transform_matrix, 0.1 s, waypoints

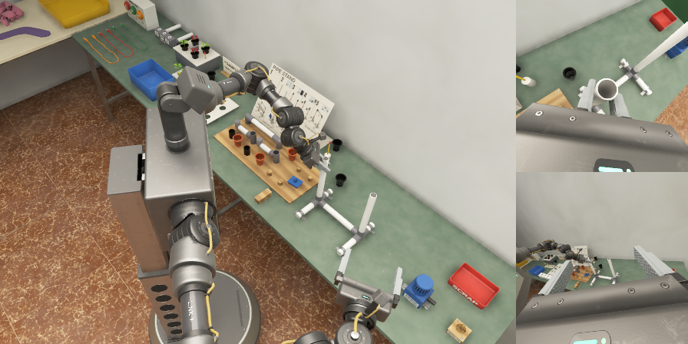R 479 -429 1410, 51 85 -11, 85 -52 -7, 110. L 590 214 1005, 67 -19 -72, -27 -96 0, 25. Base. Camera 149 -856 2294, 10 64 -76, 99 -15 0
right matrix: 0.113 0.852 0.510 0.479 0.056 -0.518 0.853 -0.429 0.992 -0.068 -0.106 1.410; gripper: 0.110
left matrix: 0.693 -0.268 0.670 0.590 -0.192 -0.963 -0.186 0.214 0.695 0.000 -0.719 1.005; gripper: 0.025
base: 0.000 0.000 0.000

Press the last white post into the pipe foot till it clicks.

right matrix: 0.112 0.853 0.511 0.479 0.056 -0.518 0.853 -0.429 0.992 -0.067 -0.106 1.411
left matrix: 0.701 -0.273 0.659 0.589 -0.202 -0.962 -0.184 0.214 0.684 -0.004 -0.729 1.003; gripper: 0.040
